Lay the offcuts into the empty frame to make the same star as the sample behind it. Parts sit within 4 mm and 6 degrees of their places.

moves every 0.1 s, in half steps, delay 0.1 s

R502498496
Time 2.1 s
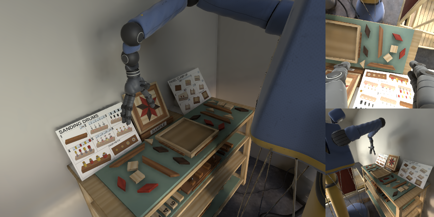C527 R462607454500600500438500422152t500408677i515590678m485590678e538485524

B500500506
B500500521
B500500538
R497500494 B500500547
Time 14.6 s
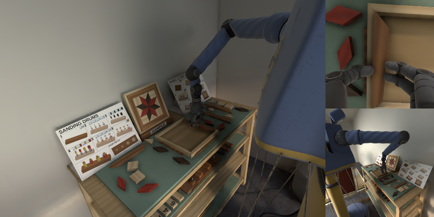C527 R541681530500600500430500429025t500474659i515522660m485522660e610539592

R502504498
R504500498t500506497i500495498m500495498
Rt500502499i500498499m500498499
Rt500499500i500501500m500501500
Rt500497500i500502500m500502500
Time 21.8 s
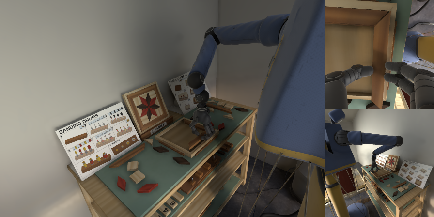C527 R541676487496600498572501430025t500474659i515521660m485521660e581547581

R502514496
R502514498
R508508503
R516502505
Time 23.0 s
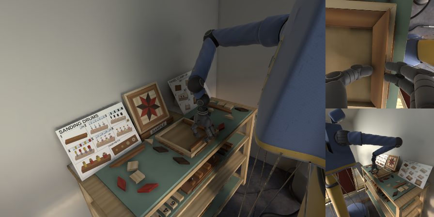C527 R543682488499600500572501430027t500472660i515521659m485521660e579551580

Rt500498500i500502500m500502500
R502500496t500497499i500504500m500504500
hold
Rt500500499i500503500m500503500
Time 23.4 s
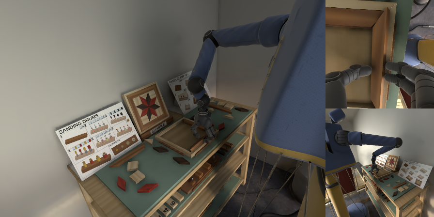C527 R543682488499600501572501430032t500470659i515524659m485524660e578551579

Rt500502499m500502500
Rt500502500i500501501
Rt500502500
hold
Ri500501500
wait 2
R496498500
R492498505
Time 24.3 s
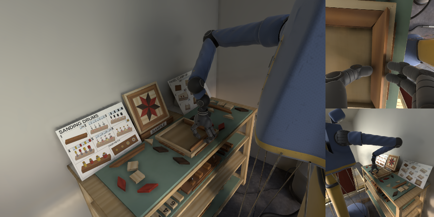C527 R543682488499600501572501430032t500472659i515527660m485526660e578551579

R493496507
R494496505
R496498502e507492505
R496498500
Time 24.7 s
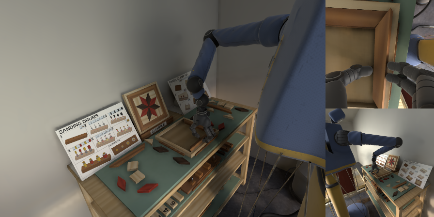C527 R542682490499600501572501430032t500472659i515527660m485526660e579551580

hold
hold
R504498496
R505498493
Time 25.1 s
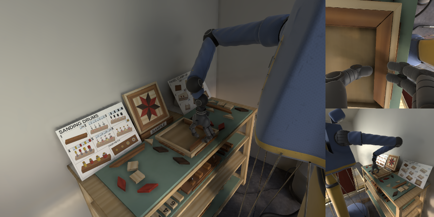C527 R541682490499600501572501430032t500472659i515527660m485526660e578550580

hold
hold
hold
R496488496
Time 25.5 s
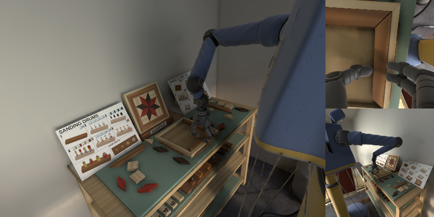C527 R542682490499600501572501430032t500472659i515527660m485526660e578550580

R483476493t500497500i500503500m500504500
R457466490
R426462485
R400470479
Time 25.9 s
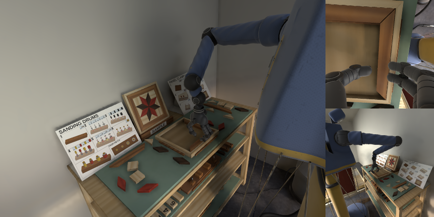C527 R536677489499600501572501430038t500469658i515529660m485530660e575547579

R381480475e430480460
R375490475e428488454
R375494475e429494450
R377498475e433500450
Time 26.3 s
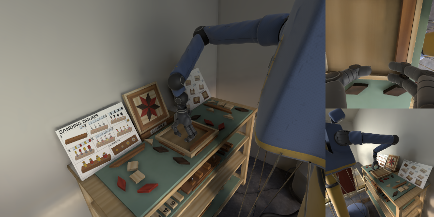C527 R511674484500600501572501430039t500469658i515530660m485530660e561543570

R375496475e435500448
R375498475e435500444
R375498475e439504443
R375496475e436506436
